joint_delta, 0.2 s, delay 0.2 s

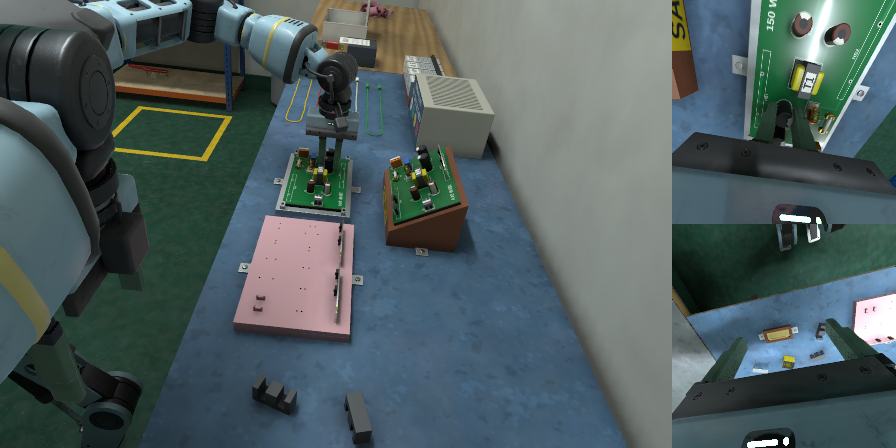R joints 125 47 -69 137 -67 104 -86, 317 -181 221, 0 0 -100, 0 100 0, 110. L joints 122 73 -108 90 -89 76 -75, 484 510 23, 0 0 -100, -100 1 0, 21. Torso joints 392. Base. Camera 499 -446 545, 2 81 -59, 99 5 9

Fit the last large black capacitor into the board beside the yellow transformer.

L499500500501500499501515 B500500500
